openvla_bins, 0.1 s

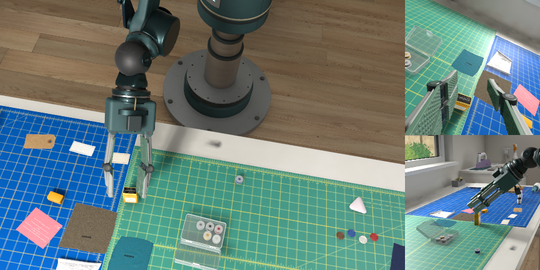R -184 123 1048, -8 99 15, -93 -2 -38, 62. Camera 1082, 8 -51 -86

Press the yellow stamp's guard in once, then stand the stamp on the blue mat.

128 126 126 128 128 128 97
